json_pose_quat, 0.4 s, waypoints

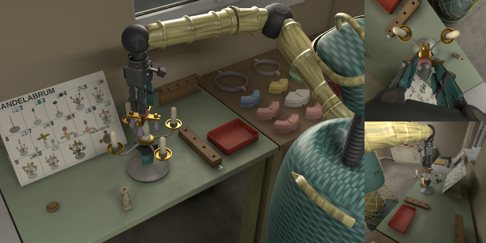R 714 52 292, 0 0 -100, -34 94 0, 40. Camera -168 734 1062, 57 -56 -61, -71 -71 -1
{"arm": {"position": [0.714, 0.052, 0.292], "rotation": [0.000, 0.173, -0.985, 0.002], "gripper": 0.040}}

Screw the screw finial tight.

{"arm": {"position": [0.714, 0.052, 0.291], "rotation": [0.001, -0.131, -0.991, 0.002], "gripper": 0.023}}
